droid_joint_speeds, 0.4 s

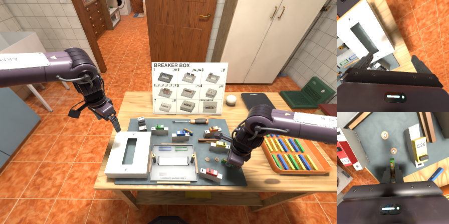R joints 96 60 -120 117 -66 -8 -100, 388 -262 50, 0 0 -100, 90 -43 0, 11. L joints 121 44 -131 99 -68 18 107, 503 263 173, 0 0 -100, 55 83 0, 110. Torso joints 752. Base. Camera 135 0 651, 67 1 -74, 1 -100 0

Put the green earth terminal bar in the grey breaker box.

[0.04, -0.60, 0.14, -0.15, -0.06, 0.19, 0.12, 1.00, 0.00, -0.02, 0.01, -0.01, -0.02, 0.01, -0.70, 0.00, -0.004, 0.000, 0.000, 0.000]
